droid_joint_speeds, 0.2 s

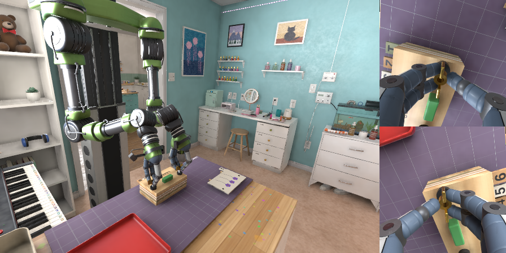R joints -14 -7 118 -21 -77 -148, 466 -167 965, 1 0 -100, -94 33 -1, 7, tips 0 -12 145, 12 12 147, -12 12 146. L joints -36 6 104 -25 -78 -143, 483 -20 962, 0 0 -100, 100 5 0, 7, tips 0 13 145, 12 -10 146, -12 -12 146. Torso joints 734. Base. Camera 903 -597 1370, -52 80 -30, 83 56 4

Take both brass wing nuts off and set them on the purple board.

[0.00, 0.02, 0.07, 0.01, -0.09, -0.03, 1.00, 0.000, 0.000, 0.000, 0.000, 0.000, 0.000, 0.000, 0.000, 0.000, 0.01, 0.02, 0.07, 0.01, -0.08, -0.05, 1.00, 0.000, 0.000, 0.000, 0.000, 0.000, 0.000, 0.000, 0.000, 0.000, 0.000, 0.000, 0.000, 0.00]
